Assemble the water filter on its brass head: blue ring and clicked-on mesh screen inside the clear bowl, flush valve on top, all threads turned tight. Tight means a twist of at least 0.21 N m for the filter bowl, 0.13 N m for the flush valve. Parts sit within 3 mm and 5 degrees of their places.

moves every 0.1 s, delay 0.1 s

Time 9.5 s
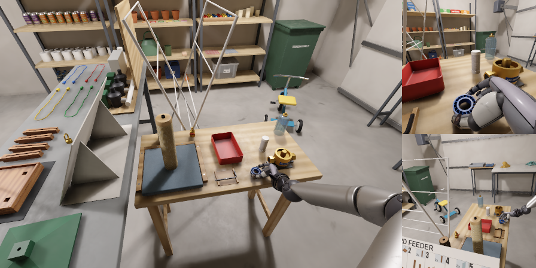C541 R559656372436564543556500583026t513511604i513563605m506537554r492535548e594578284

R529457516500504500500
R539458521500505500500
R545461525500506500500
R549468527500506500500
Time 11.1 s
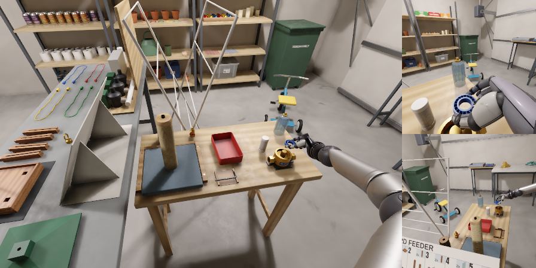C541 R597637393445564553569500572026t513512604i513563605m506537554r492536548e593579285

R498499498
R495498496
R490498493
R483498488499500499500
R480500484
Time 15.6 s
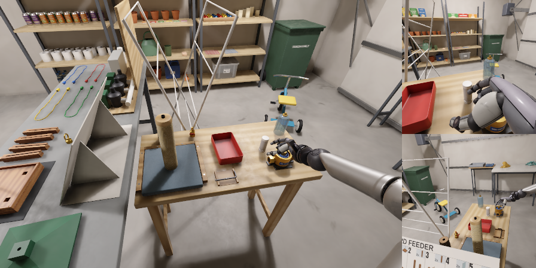C541 R569633381431564533543500590036t513506605i512572605m506537562r492534555e598574278

R419492486501467503500
R419493486500467503500
R420493486500467503500
R420493486500467503500
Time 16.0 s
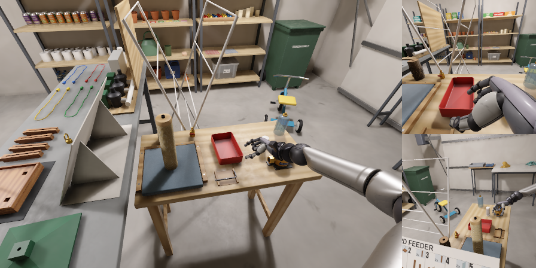C541 R539630375422562502502500600036t513506605i512572605m506537562r492534555e592574287

R419493486500468503500
R420494486499468502500
R421494486499469502500
R430495488499472502500
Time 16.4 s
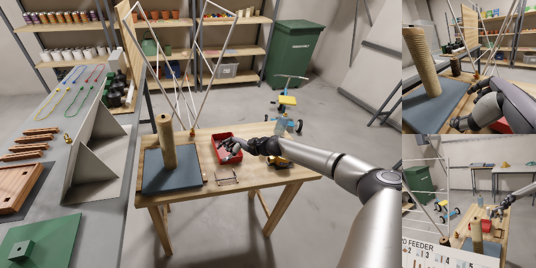C541 R517629370423560477471500596036t513506605i512572605m506537562r492534555e584574296

R445495490499479502500
R464497493500486501500
R481497495
hold
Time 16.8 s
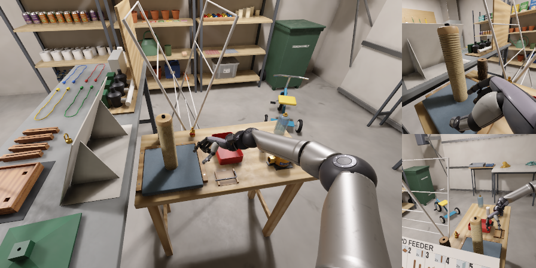C541 R498627366432558456446500584036t513506605i512572605m506537562r492534555e572575305

R497499499500499500500
R499499499
hold
hold
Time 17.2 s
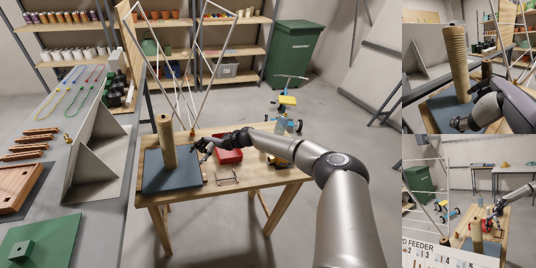C541 R496627366433558454444500583036t513506605i512572605m506537562r492534555e570575306

B501496500
B502488501
B504478501
B506469501
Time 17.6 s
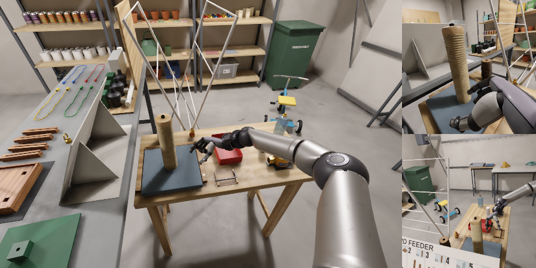C541 R496627366433558454444500583036t513506605i512572605m506537562r492534555e571575306

B508460502
B509452502
B511445503
B512440503
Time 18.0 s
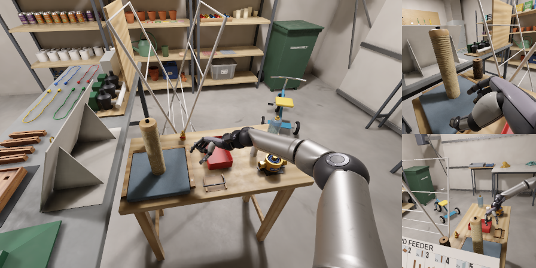C541 R496627366433558454444500583036t513506605i512572605m506537562r492534555e571575306

B513435503
B513432503
B513430503
B513430503
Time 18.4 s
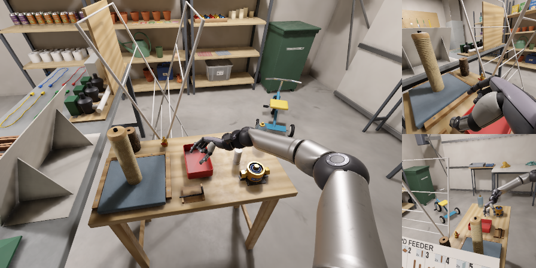C541 R496627366433558454444500583036t513506605i512572605m506537562r492534555e570575306

R499499499 B514431503
B513433503
B512436503
B511441503
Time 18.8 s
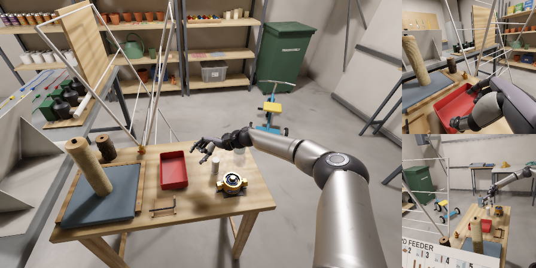C541 R496627366433558454444500583036t513506605i512572605m506537562r492534555e573575307

B511447503
B509454502
B508462502
B506471501
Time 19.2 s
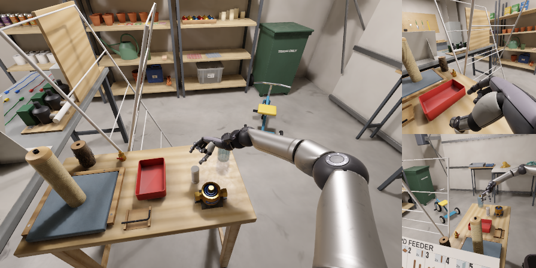C541 R496627366433558454444500583036t513506605i512572605m506537562r492534555e571575306

B504480501
B502490500
hold
hold
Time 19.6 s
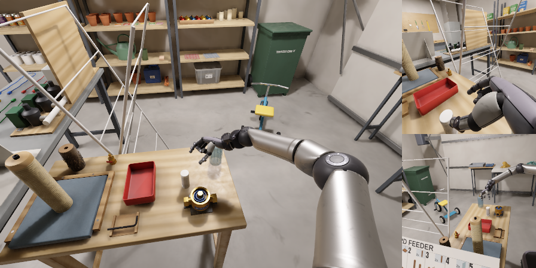C541 R495627366433558454444500583036t513506605i512572605m506537562r492534555e569575306

hold
hold
R500500499
R498503498
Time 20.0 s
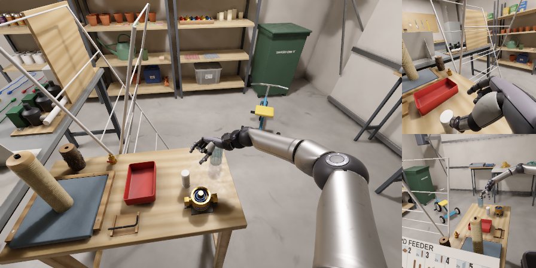C541 R496627366433558454444500583036t513506605i512572605m506537562r492534555e570575306

R496508496
R493517494
R491525492
R488533490
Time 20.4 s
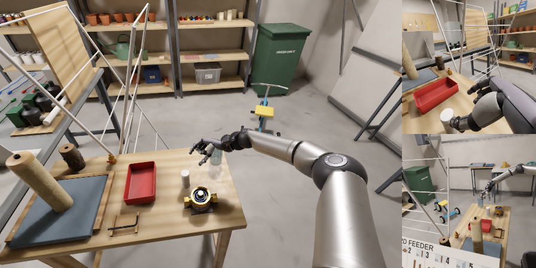C541 R495629365433558454444500583036t513506605i512572605m506537562r492534555e570576306

R487535489
R485534488
R484530488
R484525488
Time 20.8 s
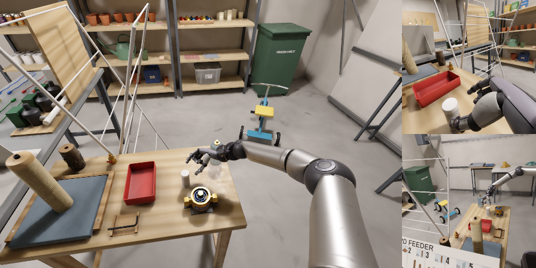C541 R491640362433558454444500583036t513506605i512572605m506537562r492534555e567582307

R484519489
R488513491
R491508493
hold
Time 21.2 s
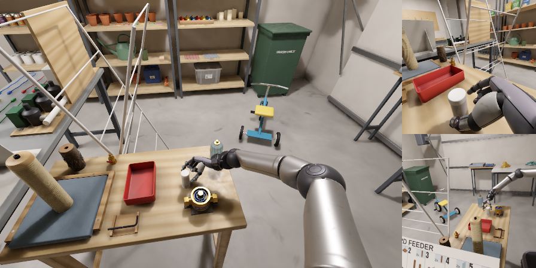C541 R486648359433558454444500583036t513506605i512572605m506537562r492534555e565587307

hold
hold
R499499499
hold
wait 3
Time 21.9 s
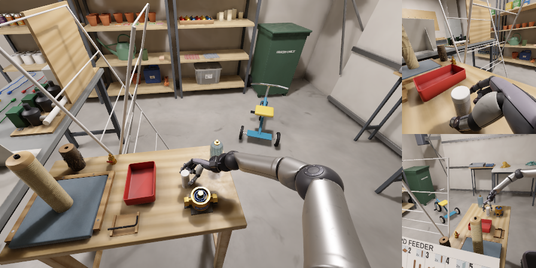C541 R485649358433558454444500583036t513506605i512572605m506537562r492534555e565587307

R500499498
hold
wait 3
Rt500507500i500492500
Rt500511500i500489500
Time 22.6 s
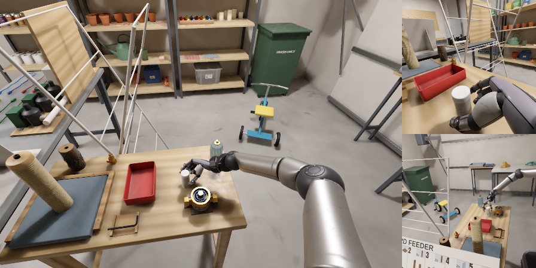C541 R485649358433558454444500583035t513506605i512572605m506537562r492534555e565587307

Rt500511500i500489500
Rt500510500i500487500
Rt500510500i500494500
Rt500502500i500498500
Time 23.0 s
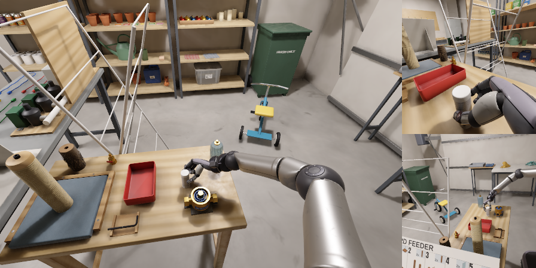C541 R485649358433558454444500583018t513517605i512559606m506537562r492534555e565587307

Rt501514496i503485495m500500499r500500499
Rt502527489i505470487m500500497r500500498
Rt504537482i507462479
Ri506464481m500500497r500500498
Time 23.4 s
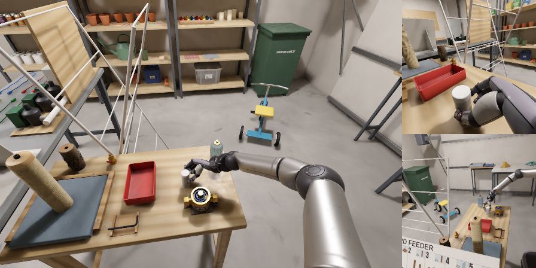C541 R485649358433558454444500583015t512519604i514557605m506537560r492534554e565587307

R499496499t506538483i506463480m500500497r500500498
R499492499t506537483r500500498
R501482498500501500500m500500497r500500498
R503468496500503500500
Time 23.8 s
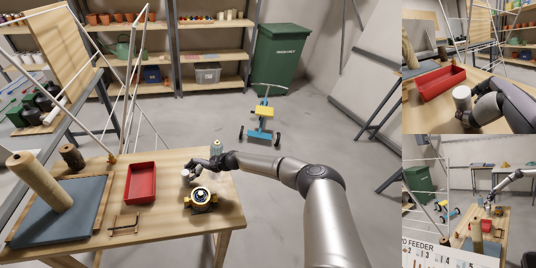C541 R485648358433558454444500583015t512520604i513557605m506537557r492534551e565586307

R508457491500508500500m500500498r500500498
R514450484500514500500t506537482m500500498r500500498
R521455478500520500500
R525466474500524500500
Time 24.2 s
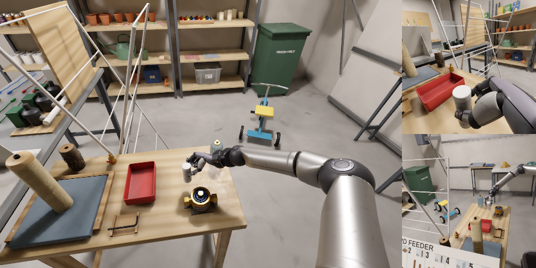C541 R488635355429558461453500588014t513520604i512557605m506537554r492534549e573578304

R526478472500526500500m500501498r500501499
R524487471500526500500
R521492474500522501500
R516496480500517501500
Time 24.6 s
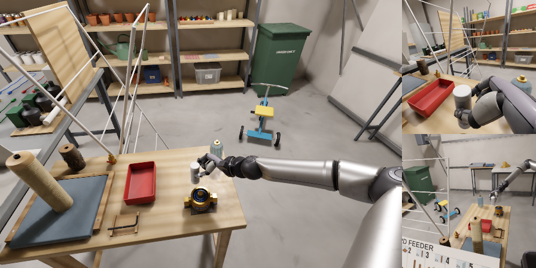C541 R497627348421559484480500598015t514520604i512557605m506538552r492535548e587570292

R510498487500511500500t503537483r500501499
hold
hold
hold
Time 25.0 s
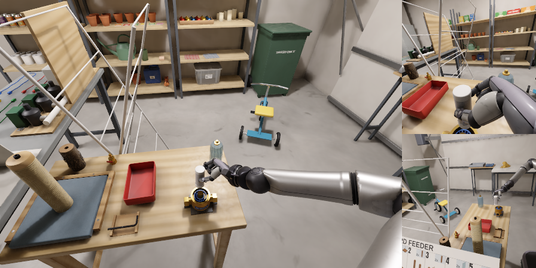C541 R500627344419558494493500600015t514520604i512557605m506538552r492536547e593569286

hold
R499500497
R500500494501500500500
R500500488502500499500
R501501483503500498500
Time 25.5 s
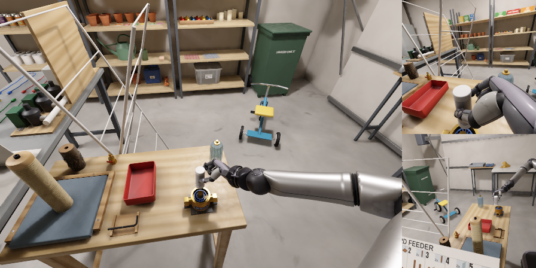C541 R500627342419558494493499600015t514520604i512557605m506538552r492536547e593570285

R500503482503500498500
R500506485503500498500
R500509491
R499510495
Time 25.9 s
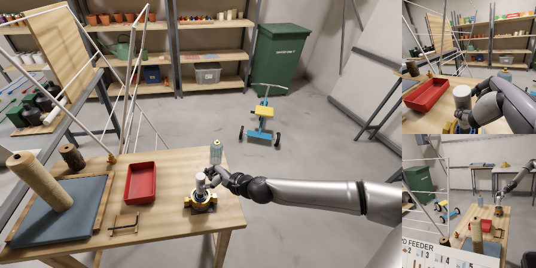C541 R501629338420560497493496600015t514520604i512557605m506538552r492536547e595572283

R499511498
R499510499
R499508500
R499505500
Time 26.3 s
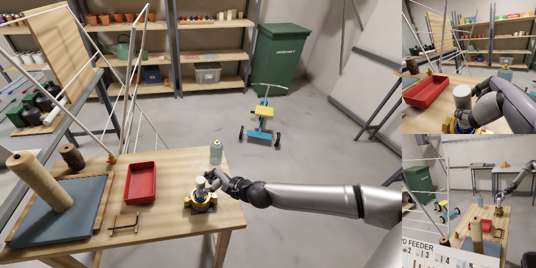C541 R501632337420561497493496600015t514520604i512557605m506538552r492536547e595573283

hold
R499501499
hold
hold
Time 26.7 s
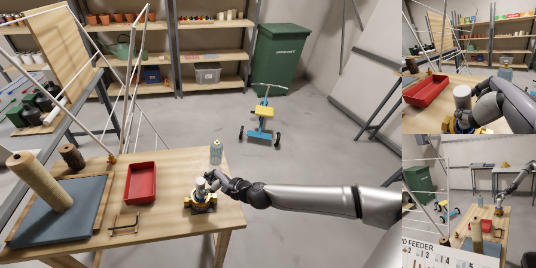C541 R500633337420561497493496600015t514520604i512557605m506538552r492536547e595574283

hold
R500502500
R500505500
R500508500
R499509500
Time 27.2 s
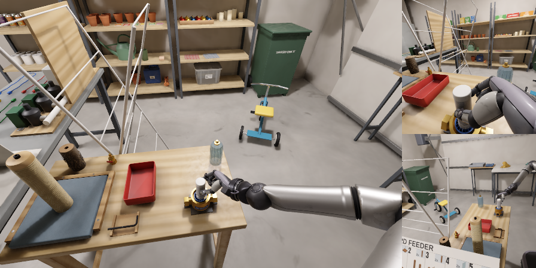C541 R501634337420561497493496600015t514520604i512557605m506538552r492536547e595574283

R499509499
R499511499
R499512499t500537483r500501500
R499510500
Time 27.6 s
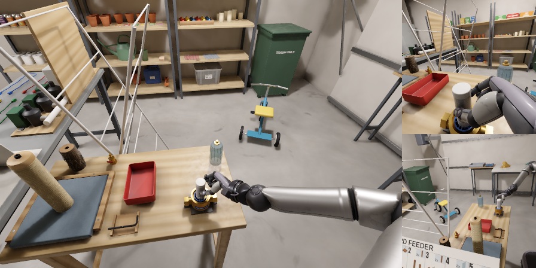C541 R501636338420560497493495600015t516520604i512557605m506538552r492536547e594576284

hold
hold
R499499500
R499495500
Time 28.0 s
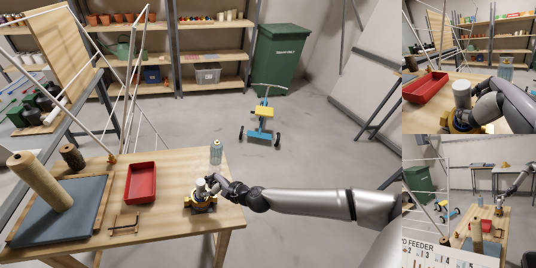C541 R501637338420560497493495600014t513521604i513557605m506538552r492537547e594577285

R499492500
R499490500
R499491499
R499493499
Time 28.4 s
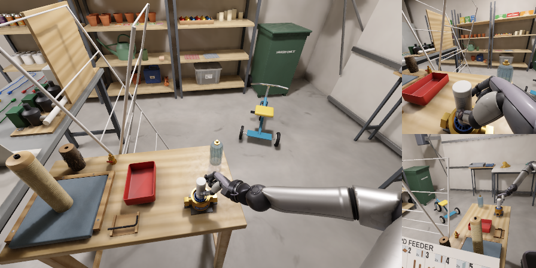C541 R501635337420561497493496600015t511520604i512557605m506538552r492537547e595575284

hold
hold
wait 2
R499501500t506537483
R499503500
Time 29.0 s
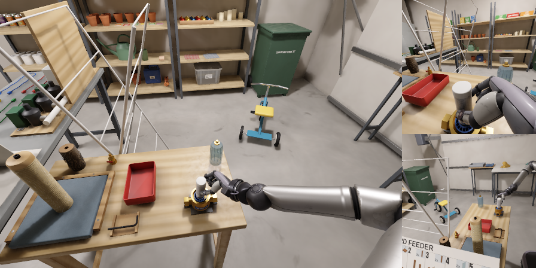C541 R501634337420561497493496600015t510520604i512557605m506538552r492537547e595575284

R499505500
R499505500
hold
R499502500
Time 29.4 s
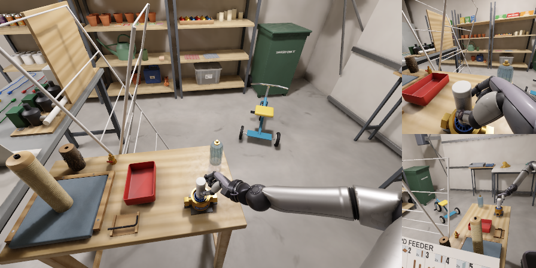C541 R500635337420560497493496600015t511520604i512557605m506538552r492537547e594576284

hold
hold
hold
hold
hold
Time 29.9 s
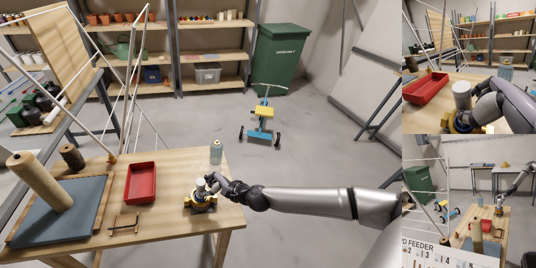C541 R500636337420561497493496600015t511520604i512557605m506538552r492537547e594576284

Rt503520494i504480493
Rt499500500i500499500
Rt500499500i500501500
Rt500498500i499503500
Rt500498500i499503500
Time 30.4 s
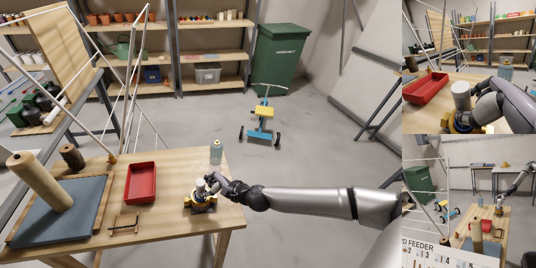C541 R500636337420561497493496600019t511517604i513559605m506538552r492537547e594576284

Rt500493500i499508500m500499502r500499502
Rt501486500i500515500m500499505r500499504
Rt501489500i500512500m499500506r500499504
Rm499500505r500499505
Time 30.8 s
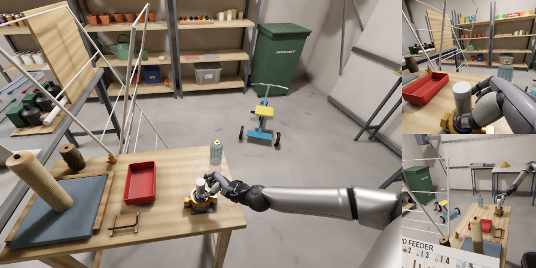C541 R500636337420561497493496600028t511511605i512567605m506537554r492536549e594576284

Rm500500505r500499504
Rm500499504r500499504
Rt501500500r500499502
hold
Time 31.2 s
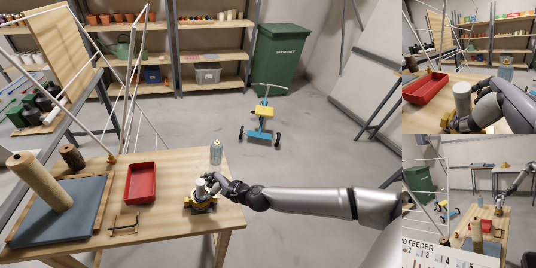C541 R500636337420561497493496600038t512504604i512574605m505537561r492534555e594576284

Rt500501500
R499495499500500497500
R498490499501500491500
R496481499502500482500i501500500
R495474499503501472500e472432518
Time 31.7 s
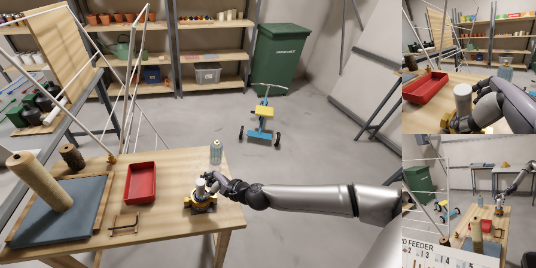C541 R500634337423564497492496600038t512505604i512574605m505536562r492534555e594574285

R496468499504502464500
R497465500505503460500
R498467506505503462500
R498475519504503471500
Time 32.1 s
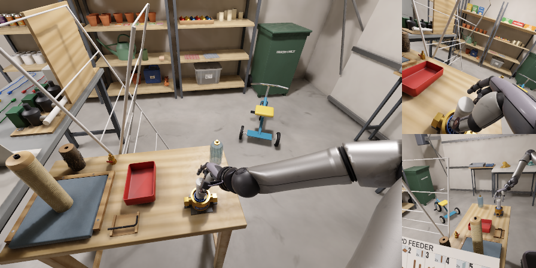C541 R500624338457590502492494599038t512505604i513574605m505536562r492534555e575540291

R496487527503502481500
R496500524
R497510515
R498513507
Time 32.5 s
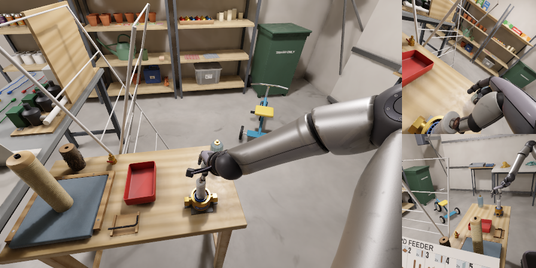C541 R500622345472596505493493599038t512505604i513574605m505536562r492534555e561530291

R499513502
R499514500
R499515500
hold
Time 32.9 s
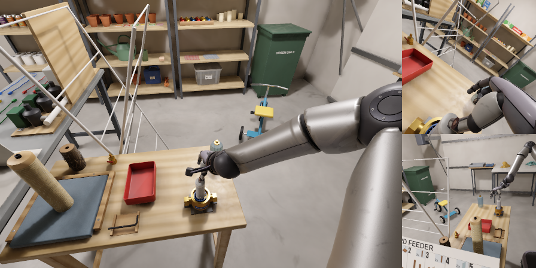C540 R499623347472596505493493599039t515503604i513574605m505536562r492534555e559531294

R498511500t497503501
R498505500t496503501
R498497500t495503501e504500498
R498489499t495504501
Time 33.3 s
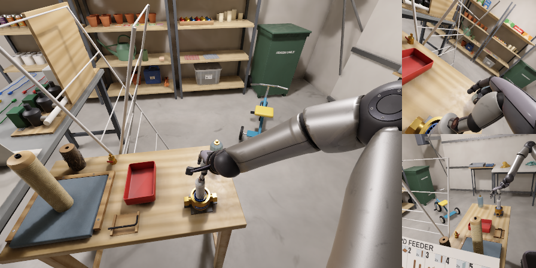C541 R499623347472596503492494600039t514503604i513574605m505536562r492534555e559531294

R498485499
R499486499t500501500
Rt502499500
hold
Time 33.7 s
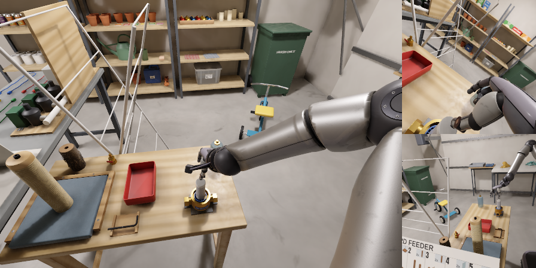C541 R499620346472596505493493599036t511506605i513574605m505536562r492534555e559528291

hold
hold
R499493500t501494499i500505500
R500488503500499499500t501492499i500507500
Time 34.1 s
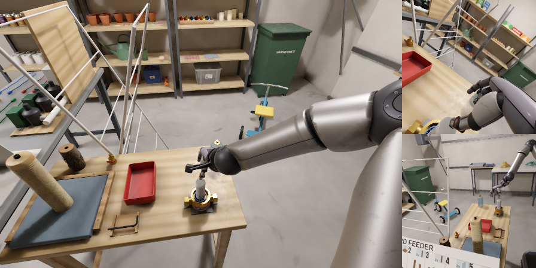C541 R499619346472596505493493599037t512506605i513574605m505536562r492534555e559528290

R505486517499496496500
R512488534499493494500
R519496552499489491500t500499500
R522503564500487489500
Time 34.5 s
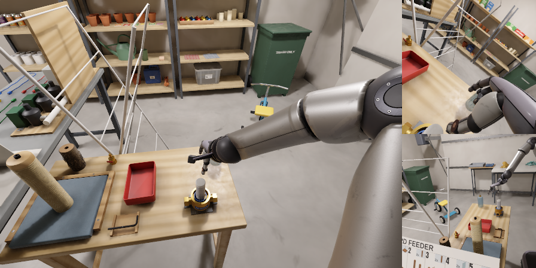C541 R503616355477597502486495599048t513498604i513580605m505536562r492534555e550523289

R524508569500486488500
R524510569501485487500
R523510567501485487500
R522510562502486488500
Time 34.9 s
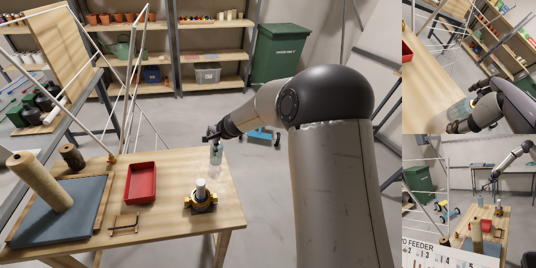C541 R511619374489599499472498596048t513498604i513580605m505536562r492534555e535527295

R518509549502489491500
R513507534501492493500
R507503518501496496500
R503501508
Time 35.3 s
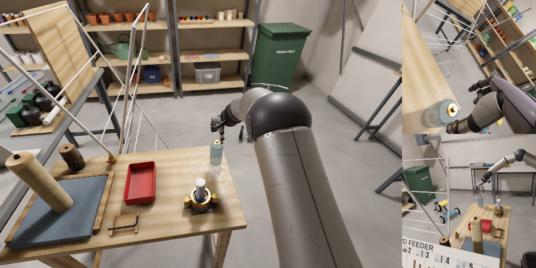C541 R517622390499600499459500591048t513498604i513580605m505536562r492534555e528541304

hold
hold
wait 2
Rm500500501
Rt500498500i502503500m500501510
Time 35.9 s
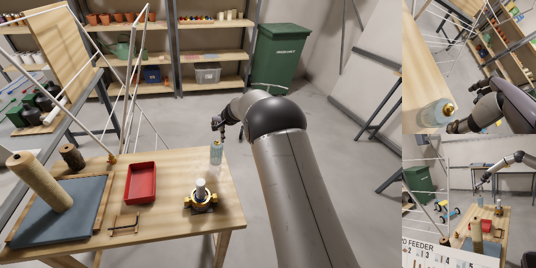C541 R517622392500600500459500591048t513498604i513580605m505536562r492534555e528544306

Rt500495500i504506500m499512530
Rt500493499i506507499m499532539
Rt500493499i505505499m500549532
Rm501538514
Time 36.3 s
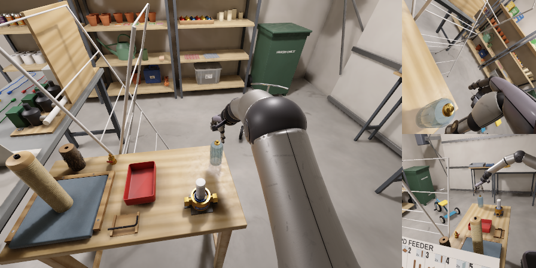C541 R517622392500600500459500591060t513494604i517586605m504546591r492534555e528544306

Rm501524502
Rm501511499
hold
R499500498t500505501i500493501m500495500
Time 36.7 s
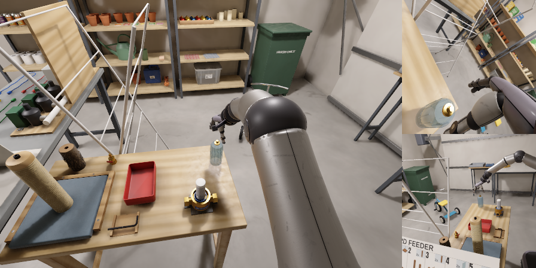C541 R517622392500600500459500591081t513489603i520589604m505587605r492534555e528544306

R499503496m500495500
R498509494t500508501i500494500m500495500
R498516492t500504501i500499500m500499500
R498522491t500503500m500499500
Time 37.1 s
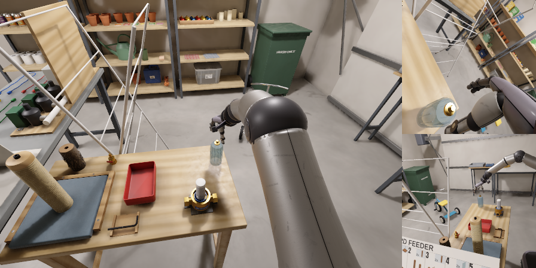C541 R517623391500600500459500591076t513495604i520582605m505584605r492534555e529543306

R498526493i500498500
R498526495i500498500
R499525498t500501500m500499500r500500499
R500520499m500498500r500500501
